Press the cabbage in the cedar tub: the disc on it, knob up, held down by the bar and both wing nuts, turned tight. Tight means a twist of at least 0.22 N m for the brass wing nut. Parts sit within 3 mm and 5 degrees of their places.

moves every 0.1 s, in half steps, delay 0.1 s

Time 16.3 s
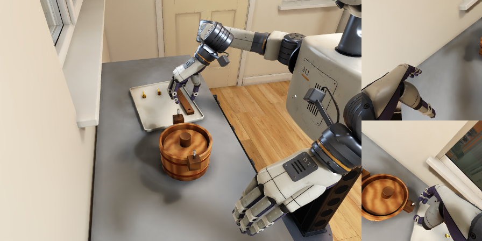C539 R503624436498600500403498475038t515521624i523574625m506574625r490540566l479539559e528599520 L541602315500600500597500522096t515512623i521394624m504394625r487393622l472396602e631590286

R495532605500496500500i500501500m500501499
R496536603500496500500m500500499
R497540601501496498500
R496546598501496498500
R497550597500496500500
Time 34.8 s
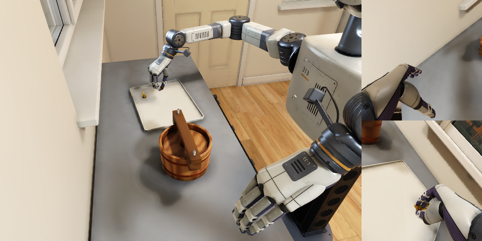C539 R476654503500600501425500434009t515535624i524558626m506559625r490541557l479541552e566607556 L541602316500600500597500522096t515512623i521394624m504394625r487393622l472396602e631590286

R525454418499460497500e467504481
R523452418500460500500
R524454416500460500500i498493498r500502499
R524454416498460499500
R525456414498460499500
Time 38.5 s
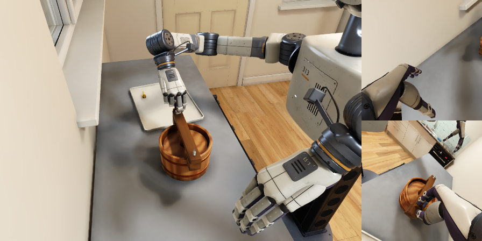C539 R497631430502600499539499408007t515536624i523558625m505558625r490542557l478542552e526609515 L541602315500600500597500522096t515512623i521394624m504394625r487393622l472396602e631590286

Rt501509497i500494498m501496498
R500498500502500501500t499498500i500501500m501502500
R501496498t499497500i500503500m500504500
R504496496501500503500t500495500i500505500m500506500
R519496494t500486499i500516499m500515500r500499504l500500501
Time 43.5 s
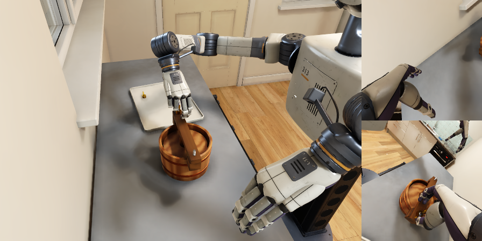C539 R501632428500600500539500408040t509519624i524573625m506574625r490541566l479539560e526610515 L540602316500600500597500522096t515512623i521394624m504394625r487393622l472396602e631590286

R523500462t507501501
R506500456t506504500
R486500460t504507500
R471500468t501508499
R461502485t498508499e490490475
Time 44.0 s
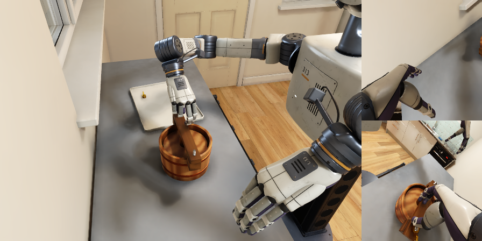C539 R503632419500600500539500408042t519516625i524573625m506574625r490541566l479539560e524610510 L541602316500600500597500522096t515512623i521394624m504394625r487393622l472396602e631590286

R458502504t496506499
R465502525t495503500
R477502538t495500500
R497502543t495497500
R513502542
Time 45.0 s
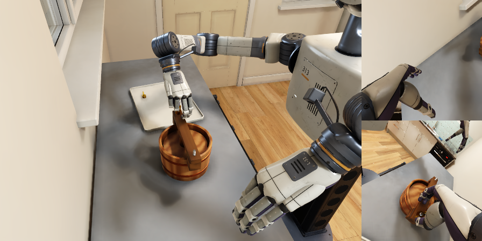C539 R501633428500600500539500408041t510518624i524573625m506574625r490541566l479539560e527610515 L540602316500600500597500522096t515512623i521394624m504394625r487393622l472396602e631590286

R502500496t506501500
Rt506503500
hold
Rt505504500
Rt504505500
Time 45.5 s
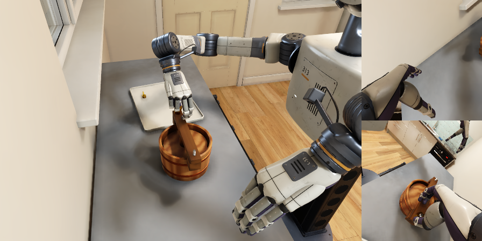C539 R501633427500600500539500408041t515517625i524573625m506574625r490541566l479539560e527610515 L540602316500600500597500522096t515512623i521394624m504394625r487393622l472396602e631590286

hold
Rt503505500
hold
Rt502505499
hold
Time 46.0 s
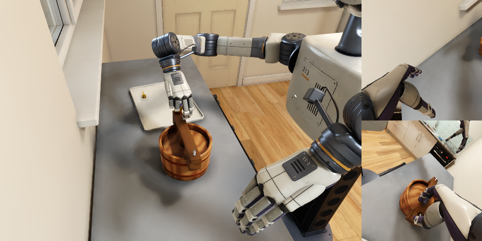C539 R501633427500600500539500408039t516519625i524573625m506574625r490541566l479539560e527610515 L540602316500600500597500522096t515512623i521394624m504394625r487393622l472396602e631590286

Rt501504499
hold
hold
R499498502500504500500t499501500i500496500m500496500
R495494506500508500500t499500500
R491494509500510500500i500496500m501496500
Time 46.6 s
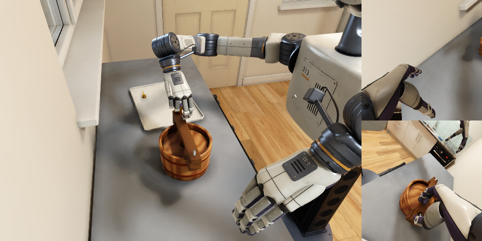C539 R501633428500600500538500407037t516520624i524572625m506573625r490541566l479539560e527610515 L540602315500600500597500522096t515512623i521394624m504394625r487393622l472396602e631590286

R491494509500510500500i500496500m501496500
R491496509500510500500i500496500m500496500
R492494507500510500500t500502500i499500500m500501500
R494496504500510500500t500512498i499496499m500497499r500500499l500500499
R497500501500512500500t500505500i500499500m500498500r500499500l500499500
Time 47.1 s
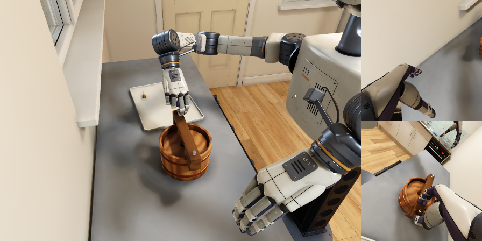C539 R499631430500600500529500404031t515520624i524566625m506567625r490541566l479539560e528610517 L540602315500600500597500522096t515512623i521394624m504394625r487393622l472396602e631590286

R500504500500522500500t500504501m500498501
R500508500500532500500t500501500m500500501e510492521
R501508498500538500500t501516495i499492498m499492497r500501498l500501498
R501504498500542500500t500501500i500501500m500499500r500501500l500501500
R499502497500552500500t500506499i499498500m500497499r500500499l500501499
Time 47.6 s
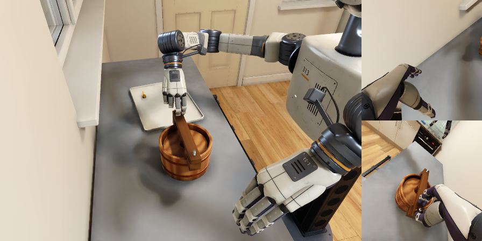C539 R499632430500600500507500400017t516532623i524563625m506563625r490540566l478539559e530609522 L541602315500600500597500522096t515512623i521394624m504394625r487393622l472396602e631590286

R500500496500566500500t500496502i500504502m500504502r500500501l501500501
R500500496500574500500i500502500
R500500496500574500500t501496501i501502500m500504501
R497500496500574500500
R497500496500574500500t503499500
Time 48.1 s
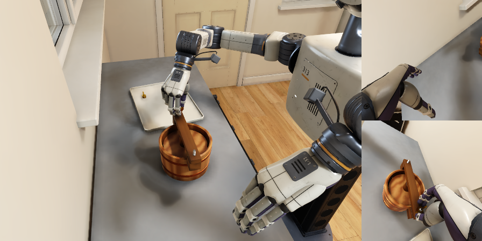C539 R498632429500600500451500413022t513528625i523565625m506566626r490540566l479539559e532606526 L541602316500600500597500522096t515512623i521394624m504394625r487393622l472396602e631590286

R499500497500568500500t503501500e486480478
R499500497500560500500t504501500m500499500
R499500497500558500500t504502500
R497500496500558500500m500498499
R497500496502564501500t505503500
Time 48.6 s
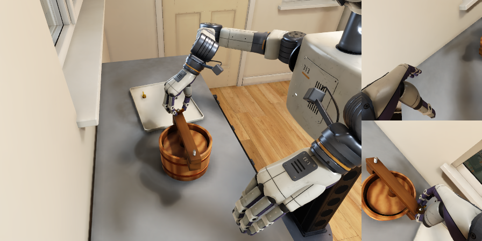C539 R498632429500600500411500455025t513526625i524565625m507567626r490540566l479539559e529602521 L541602316500600500597500522096t515512623i521394624m504394625r487393622l472396602e631589286

R497500496503568499500t506504499m499497499
R496500498501558498500t507505499e476488448
R496500498500542500500m499496499
R498500499500524500500t510507499
Rm499495499
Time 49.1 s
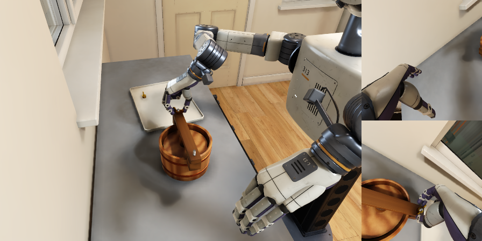C539 R497632428500600500400500503026t510525624i524565625m507567626r490540566l479539559e524600510 L541602315500600500597500522096t515512623i521394624m504394625r487393622l472396602e631590286

R500500500501504498500t512508499
Rt513509499m499494498
Rt513509499
Rt514510498m498493497
Rt514510498
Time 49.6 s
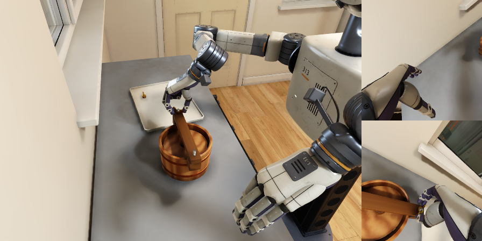C539 R497632429500600500400500507025t511526625i524565625m507567626r490540566l479539559e523600509 L541602316500600500597500522096t515512623i521394624m504394625r487393622l472396602e631590286

Rt514511498m498492497
Rt514511497
R499500497500506500500t515512497e498494495
R498500499500514500500m499491497e497476487
R498500499500522500500t515512497e496464485
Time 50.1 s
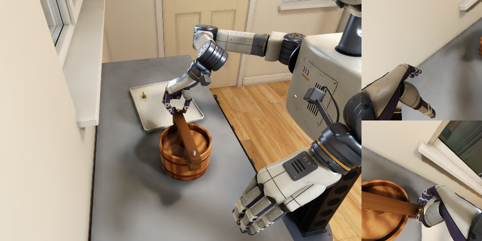C539 R497632429500600500400500508024t513526625i524565625m506567626r490540566l479539559e523600509 L541602316500600500597500522096t515512623i521394624m504394625r487393622l472396602e631590286

R498500499500524500500t515513497e496464480
R498500499500520500500m499490497e497470483
R498500499500512500500t516514497
hold
Rt516515496m499489496
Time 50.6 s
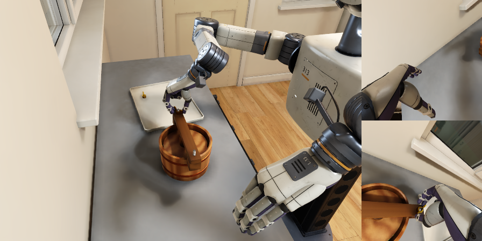C539 R497632429500600500402500521025t513526625i524565625m507567626r490540566l479539559e523593506 L541602316500600500597500522096t515512623i521394624m504394625r487393622l472396602e631590286

Rt517515496
hold
Rt517516495m498488495
hold
Rt517517495
Rm498487495
R500500500501492498500t517517494
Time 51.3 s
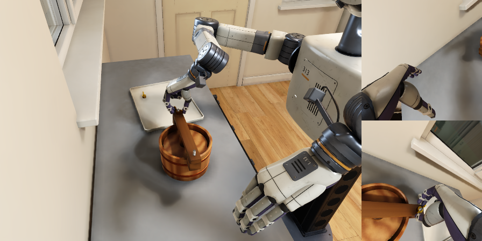C539 R497632429500600500402500521024t514527625i524565625m507567626r490540566l479539559e523593506 L541602316500600500597500522096t515512623i521394624m504394625r487393622l472396602e631590286

R502500501501476498500t517514494i500503500m498490495
R503500504500466500500t517512495i500504500m498492495
R503500504500462500500t515511495
R501496503498462499500t512510496m499494496
R499492502498464499500t509508496m499495497
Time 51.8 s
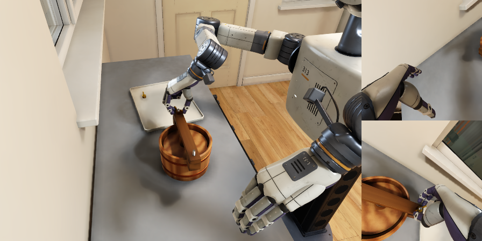C539 R498633430500600501400500494023t522529623i524569625m505565624r490540566l479539559e525594513 L540602316500600500597500522096t515512623i521394624m504394625r487393622l472396602e631590286

R500486500499476502500t506507497m499496498
R501480498t504505498m500497499
R501472498500500500500t503504499m500498499
R500464500t501502500m500499500e501476498
R496470509t493496502m501503502
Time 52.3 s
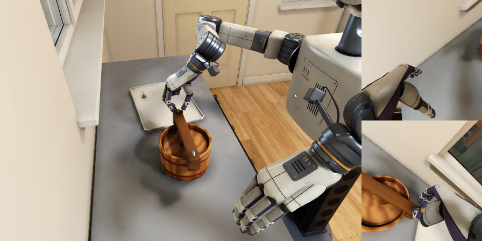C539 R498628430500600500402500479018t528533622i524569625m505563622r490540566l479539559e527594517 L541602315500600500597500522096t515512623i521394624m504394625r487393622l472396602e631590286

R488482523t489492502m501505502
R477496542t490493502m501505502
R465506561500498500500
R457516579500496500500
R451522590500494500500t499502500i500498500m500498500
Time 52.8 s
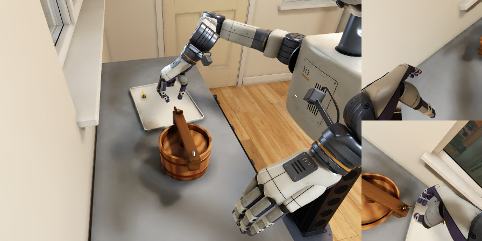C539 R492625440500600500402500479029t516525624i524569625m506569625r490540566l479539559e531592524 L541602315500600500597500522096t515512623i521394624m504394625r487393622l472396602e631590286

R450530593500494500500t500505499
R450534593500494500500t499502500e550516558
R450536593500494500500t500505499i499498499m500498499
R450538591t500499500i499500500m501500500
R450542591500496500500
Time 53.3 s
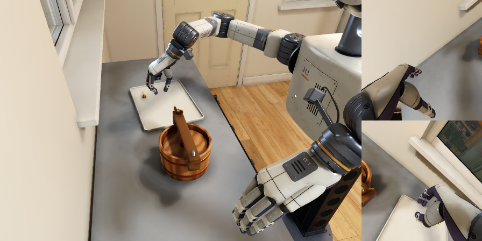C539 R478634464500600500404501473022t515529624i523566625m506566625r490540566l479539559e543598540 L541602315500600500597500522096t515512623i521394624m504394625r487393622l472396602e631590286

R451544590500494500500i500501501m500501501
R452548588499494502500
R455550587499496502500
R455554587500496500500e516508512
R454556584500494500500e512508508
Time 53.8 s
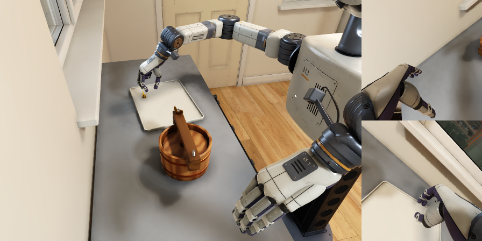C539 R466646488500600500405500469025t515527624i523567626m506567626r490540566l479539559e552603548 L541602315500600500597500522096t515512623i521394624m504394625r487393622l472396602e631590286

R458556575e504512502
R463554566502498501500e500512500
R473546551502498501500
R481534535
R488518519
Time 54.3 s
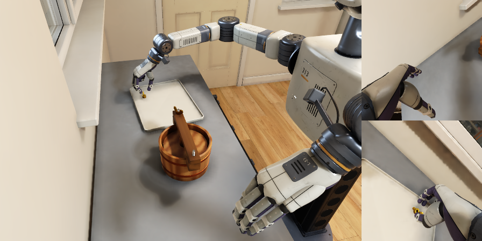C539 R456660505501600500406501466025t515527624i523567626m506567626r490540566l479539559e553605548 L540602315500600500597500522096t515512623i521394624m504394625r487393622l472396602e630591286

hold
hold
hold
hold
R500508500
R500516500
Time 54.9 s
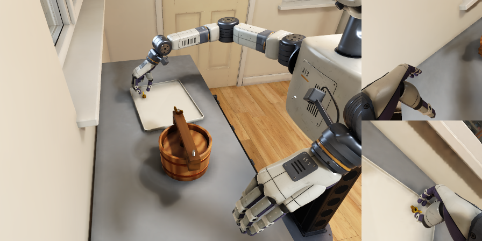C539 R455661507500600501406501466025t515527624i523567626m506567626r490540566l479539559e553606548 L541602315500600500597500522096t515512623i521394624m504394625r487393622l472396602e630590286

R500526500
R498528499t500504501i500494500m500494500
R500524500
R500516500t500504500i500494499m500494499
Rt500506500i500494500m500494500
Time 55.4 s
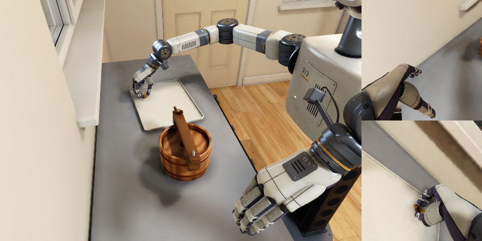C539 R455667507501600501406501466018t515530625i523563626m506563626r490540566l479539559e552608547 L540602315500600500597500522096t515512623i521394624m504394625r487393622l472396602e630590286

Ri500495500m500495500
Rt500501500i500499500m500499500
Rt500505498i500499499m500499499r500500499
Rt501510496i499497498m500497497r500500497l500500498
R500500500t501513496i499495498m500495497
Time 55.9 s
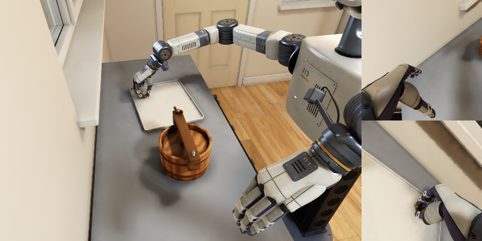C539 R455668507500600501406501466012t515532625i524559626m506559626r490540566l479539559e552608547 L541602315500600500597500522096t515512623i521394624m504394625r487393622l472396602e630590286

R500492500t501511497r500500497l501500497
R500482500i499494498m500494498r500500497
R501470498499492502500r500500497l501500498
R502460496499482502500r500500497l500500498
R506450487500474500500
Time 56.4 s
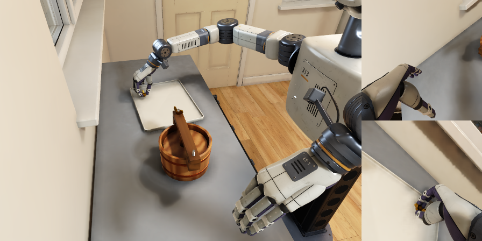C539 R455665506500600500407500464011t516533624i523559625m507559625r490540561l480539556e553607548 L540602315500600500597500522096t515512623i521394624m504394625r487393622l472396602e630590286

R511446472501466498500r500500497l500500498
R519442453500462500500
R525440436500462500500r499501498l500501498
R534440423498462499500
R535442415498462499500e482480487
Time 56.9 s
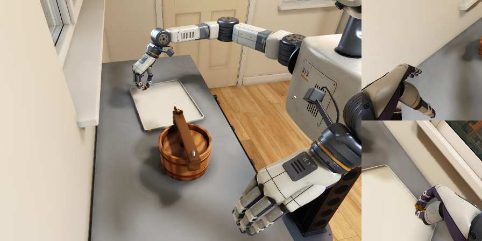C539 R459650497500600501421500438011t516533624i523559625m507559625r490540558l479540553e551605547 L540602315500600500597500522096t515512623i521394624m504394625r487393622l472396602e630590286

R538448409501460498500r500501499l500501499e479480483
R539452408501462498500
R540458406500462500500
R540458406498462499500r500502499l500501499
R541462404498462499500
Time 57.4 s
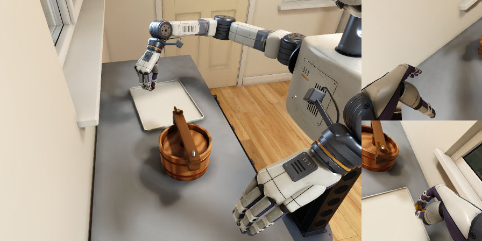C539 R469637474500600501448500415011t516533624i523559625m507559625r490542556l478541551e545601542 L541602315500600500597500522096t515512623i521394624m504394625r487393622l472396602e631590286

R542466402500462500500
R542468400500462500500
R542470400499462497500e458486446
R542472400498462499500e459486444
R542474400500462500500e457486434
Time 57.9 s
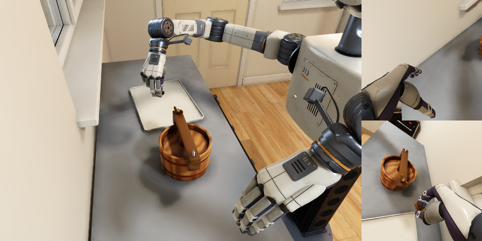C539 R480628448500600500480500402011t516533624i523559625m507559625r490543556l478542551e535599530 L541602315500600500597500522096t515512623i521394624m504394625r487393622l472396602e631590286

R542480400500462500500e458492430
R541484398500462500500e458492422
R541484398498462499500e465492422
R543490399498462499500e466494414
R543492399500462500500e470494407
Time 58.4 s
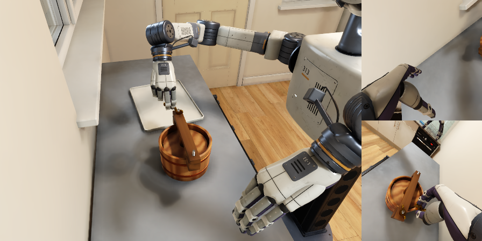C539 R492622421500600500515500401011t516533624i523559625m507559625r490543556l478542551e525597512 L540602315500600500597500522096t515512623i521394624m504394625r487393622l472396602e631589286

R543498399500462500500e474496400
R543502399500462500500e482498402
R542510400498462499500e486500397
R541514409500462500500
R535518419500464500500
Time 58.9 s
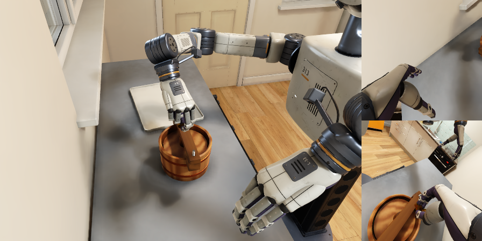C539 R503622395500600500549500413011t516533624i523559625m507559625r490543556l478542551e519596486 L541602315500600500597500522096t515512623i521394624m504394625r487393622l472396602e631590286

R527518440500470500500
R518514460497480501500
R508508479497490501500
R503504495500496500500
R500500500
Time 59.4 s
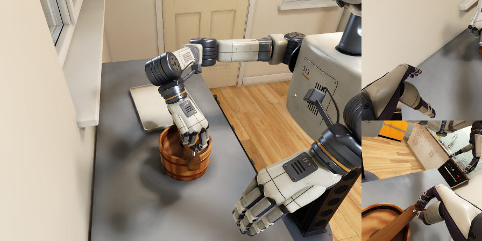C539 R510626380500600500567500426011t516533624i523559625m507559625r490543556l478542551e519598469 L541602315500600500597500522096t515512623i521394624m504394625r487393622l472396602e631589286

hold
hold
R497506501
R496510503
R496512503
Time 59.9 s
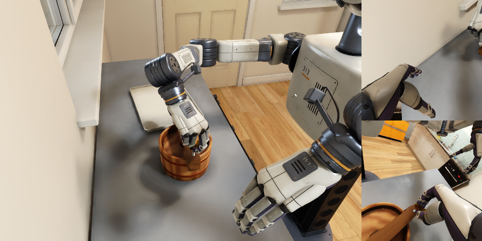C539 R509627380500600500568500426011t516533624i523559625m507559625r490543556l478542551e519598468 L541602315500600500597500522096t515512623i521394624m504394625r487393622l472396602e631589286

R499510502
R500512500
R500512500
hold
hold
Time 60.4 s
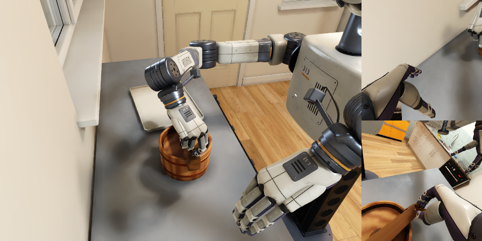C539 R509630380500600500568500426011t516533624i523559625m507559625r490543556l478542551e519600469 L541602315500600500597500522096t515512623i521394624m504394625r487393622l472396602e631589286

hold
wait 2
R500506500t503520493i499490497m499490495r500499501l501499501
R500512500t504532485i497484493m498484491
R500514500t505536482i497482492m498482490
R500510500t503527488i497486494m500486493
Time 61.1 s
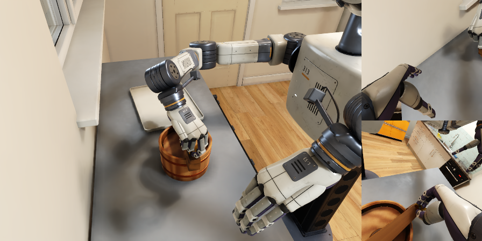C539 R509631380500600500568500426007t516536624i524558625m504557624r490542557l478541551e519600469 L541602315500600500597500522096t515512623i521394624m504394625r487393622l472396602e631589286

R500502500t501508498i499495499m502496499
Rt498497501i499502501m502503501
R505496498t498495501i499503500m501505501
R510494498t498494500i499504499m501507500
R521494499t498486499i500513499m501516500r500500503l500499502e498494508
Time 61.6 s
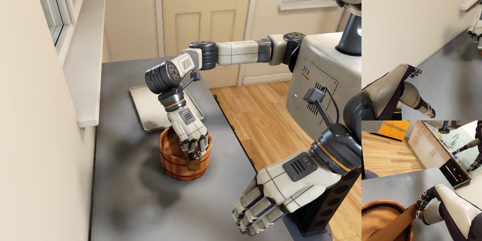C539 R509632380500600500568500426014t517531625i524561626m505560625r490542557l479541552e519601469 L540602315500600500597500522096t515512623i521394624m504394625r487393622l472396602e631589286

R533498501t498486499m501512500r500499504l500498505e498494513
R542500492t499492500r500497504
R544500479t500499500r500499505
R533500465r500500504l501500502
R515500456t501505500r500501503
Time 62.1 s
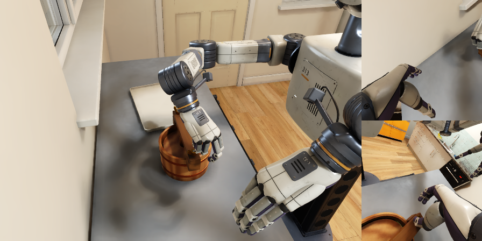C539 R518631378500600500568500426043t514516624i524574625m507573625r490540563l478539556e519600470 L540602316500600500597500522096t515512623i521394624m504394625r487393622l472396602e631590286

R493500456r500500502l500500502
R475500465t499506500l500500502
R462502481t498505500
R455502500
R461502521t496501499
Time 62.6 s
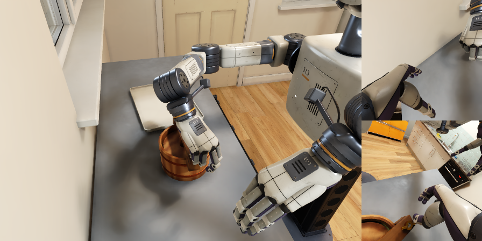C539 R514631370500600500568500426035t518524624i524574625m507573625r490540566l479539559e521600460 L541602315500600500597500522096t515512623i521394624m504394625r487393622l472396602e631590286

R472502533t496498500e494498526
R490502542t496495500e492500539
R507502544t498493501e490504547
R525502535t500492501e493506546
R539500521t503493501
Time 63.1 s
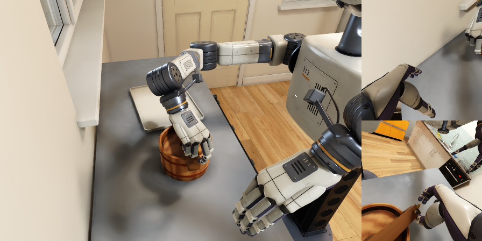C539 R511631378500600500568500426035t510523624i524574625m507573625r490540566l479539559e519600466 L541602315500600500597500522096t515512623i521394624m504394625r487393622l472396602e631590286

R544500502t505495500
R542500483t507499500
R529500468t507503500
R514502458t505506500
R494502457t503508500
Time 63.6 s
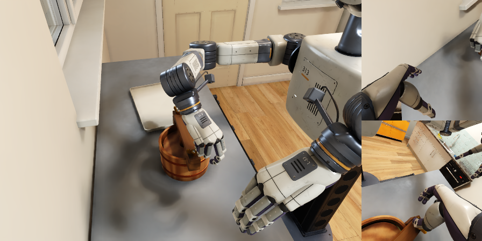C539 R519631376500600500568500426046t516513625i524574625m507573625r490540566l479539559e519601468 L540602316500600500597500522096t515512623i521394624m504394625r487393622l472396602e631590286

R478500463t500509500
R465500481t498508499
R458502499t496505499
R460502518t494502500
R469502531t494498500e494496521
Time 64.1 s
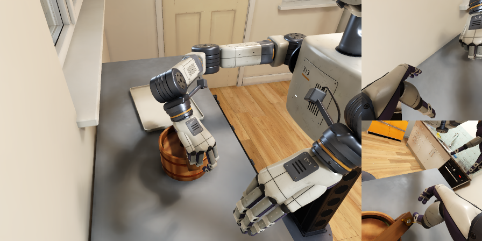C539 R512632370500600500568500426033t519526624i524574625m507573625r490540566l479539559e521600460 L541602315500600500597500522096t515512623i521394624m504394625r487393622l472396602e631590286

R489502541t495495501e491500540
R507502544t497493501e490504547
R524502537t499492501e493506546
R538500523t503493501
R544500502t504496501
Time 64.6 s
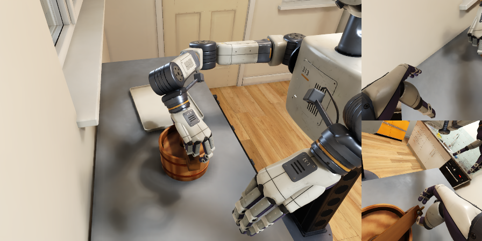C539 R512632379500600500568500426038t509520624i524574625m507573625r490540566l479539559e519600468 L540602315500600500597500522096t515512623i521394624m504394625r487393622l472396602e631590286

R544500484t506499500
R531502469t507502500
R516502459t506506500
R496502458t503508500
R478500463t500509499
